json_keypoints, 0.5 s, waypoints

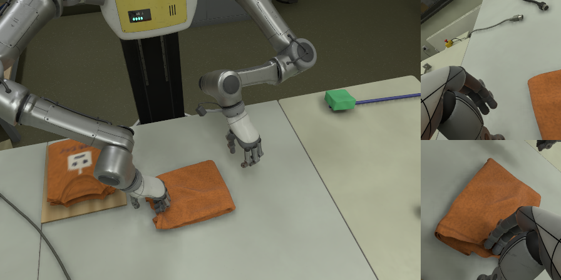R 597 -167 39, -2 -27 -96, 7 96 -27, 40, tips 14 23 134, 25 79 135, 7 79 135, -11 79 131. L 570 130 110, -5 -3 -100, -92 -39 6, 40, tips 14 -23 134, 24 -79 135, 6 -79 135, -11 -79 131. Base. Camera 1101 -144 905, -60 21 -77, 32 95 0
{"right": {"points": [598.7, -134.5, 154.9, 594.5, -195.9, 47.6, 598.9, -138.3, 31.3], "thumb": [14.0, 22.6, 133.8], "index": [25.1, 79.0, 135.3], "middle": [6.6, 78.7, 135.1], "ring": [-11.2, 79.2, 131.5]}, "left": {"points": [575.6, 134.0, 229.6, 542.0, 118.3, 111.6, 597.1, 141.5, 108.0], "thumb": [14.0, -22.8, 134.0], "index": [24.3, -79.1, 135.2], "middle": [6.5, -78.7, 135.1], "ring": [-11.3, -79.4, 131.1]}, "base": [0.0, 0.0, 0.000]}

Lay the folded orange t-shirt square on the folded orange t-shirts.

{"right": {"points": [596.1, -168.1, 160.5, 591.8, -229.7, 53.3, 596.2, -172.0, 36.8], "thumb": [14.1, 22.2, 133.8], "index": [24.7, 79.2, 135.2], "middle": [6.6, 78.8, 135.2], "ring": [-11.1, 79.2, 131.6]}, "left": {"points": [559.1, 128.9, 222.4, 528.0, 102.6, 105.5, 574.5, 140.5, 100.2], "index": [24.3, -79.4, 135.8], "middle": [6.5, -78.5, 135.0]}}
